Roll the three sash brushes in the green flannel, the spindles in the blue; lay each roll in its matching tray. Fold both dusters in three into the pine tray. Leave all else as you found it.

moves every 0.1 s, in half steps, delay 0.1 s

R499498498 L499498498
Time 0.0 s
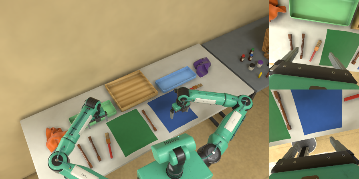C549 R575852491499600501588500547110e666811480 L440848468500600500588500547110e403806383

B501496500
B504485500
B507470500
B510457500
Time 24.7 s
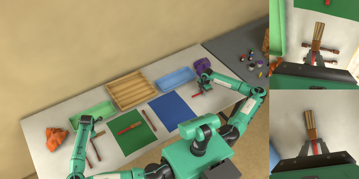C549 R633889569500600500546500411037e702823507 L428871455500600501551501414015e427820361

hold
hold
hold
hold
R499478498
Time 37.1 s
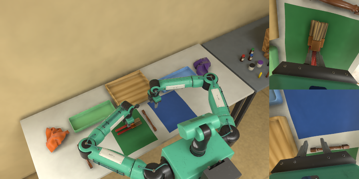C549 R534873527500600500551500414045e627815531 L487885488500600500551500414015e434824412

L504500499
hold
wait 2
L502500499
L502502499
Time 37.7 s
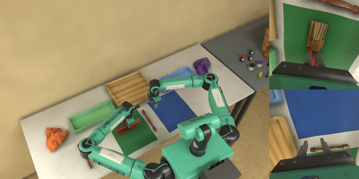C549 R534873527500600500551500414045e627815531 L488886488500600500551500414015e434824412

L501504498
L501502498
L502502499
L502502499
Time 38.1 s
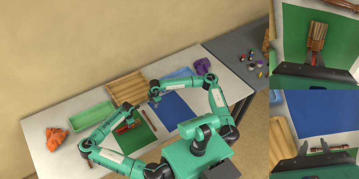C549 R534873527500600500551500414045e627815531 L488886488500600500551500414015e434825412

L502504499
hold
L501502498
L501502498
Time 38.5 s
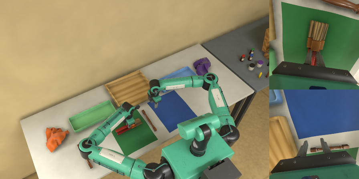C549 R534873527500600500551500414045e627815531 L488887488500600500551500414015e435825412

L501504498
L502504499
L502498499
hold
hold
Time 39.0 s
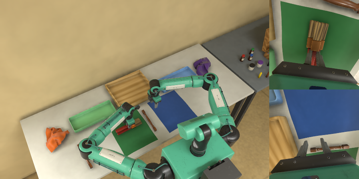C549 R534873527500600500551500414045e627815531 L488888488500600500551500414015e435825412

hold
L501498498
hold
L501498498500500500511
hold
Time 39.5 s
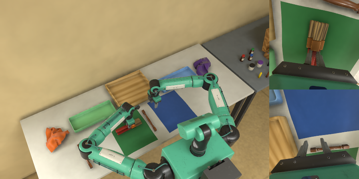C549 R534873527500600500551500414045e627815531 L488888488500600500551500414016e434825412

L502498499
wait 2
R499498498 L501496498
R484500495 L501480498
R464500490 L496462499500500500504
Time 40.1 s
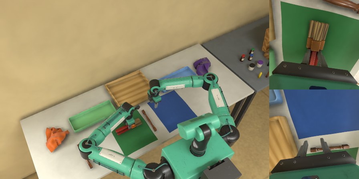C549 R533873527500600500551500414045e625815531 L488887488500600500551500414026e434825412

R441502485 L470454505
R425504481 L442458509500500500506
R416504480 L422472513
R414504480 L412484514500500500505
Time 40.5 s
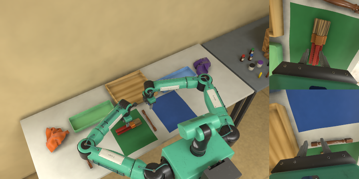C549 R517875523500600500551499414045e610816528 L477879490500600500551500414036e433822408

R414502480 L411490517
R419502481 L415492516501500502503e496492489
R435502484502500501500e432502470 L431494513
R455502489 L450494509
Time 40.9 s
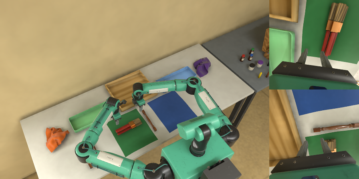C549 R500876519501600500551499414045e593817522 L459878494500600499551500414044e432820405

R477498494 L476494505
L494498500
hold
hold
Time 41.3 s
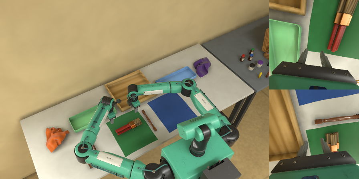C549 R497876519500600500551500414045e590817520 L456877494500600500551500414044e431820404

hold
hold
R502506501500500500496 L502506501500500500497
R501516504500500500490 L502516506500500500491
R500528506 L502530508
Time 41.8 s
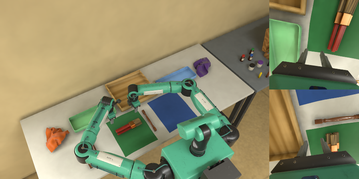C549 R497878519501600500551500414035e590818520 L455879495500600500551500414035e432821405

R499534509499500502495 L500538508502500499495
R499536511 L500540508
R501536510 L500538508
R501530504 L502530506
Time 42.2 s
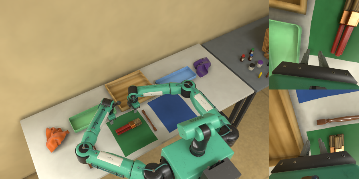C549 R496885521500600500551500414030e589822520 L455886496500600500551500414030e432825406

R502522501 L502522501
R504510499 L504512499
hold
hold
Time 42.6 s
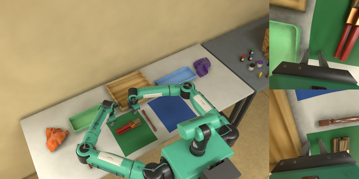C549 R496889521500600500551500414030e589824520 L455891497500600500551500414030e432826407

R502498499
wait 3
R502502499 L502502499
R502504499
R504506499
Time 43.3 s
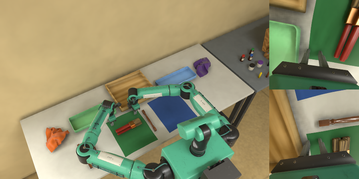C549 R496890521500600500551500414030e589824520 L455891497500600500551500414030e432827407

R502504499 L502504499
R502504499
R502506499
hold
L502506499
